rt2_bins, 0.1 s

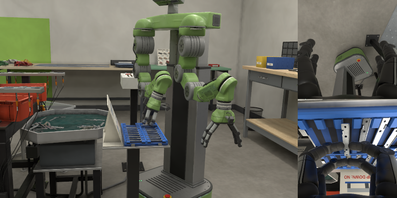R 310 114 106, 29 -19 -94, 53 85 -1, 6, tips 18 -12 131, 18 10 131, -18 6 130, -18 -6 130. L 245 540 113, 0 0 -100, 83 -56 0, 126, tips 18 74 147, 18 -74 147, -18 -74 147, -18 74 147. Base. Camera 1234 1228 514, -63 -75 -18, -77 64 2

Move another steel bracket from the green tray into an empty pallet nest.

0 128 128 126 128 128 128 255 128 128 128 128 128 128 128 128 128 128 128 128 128 128 128 128 128 128 0 128 128 128 128 128 128 128 128 128 128 128 128 128 128 128
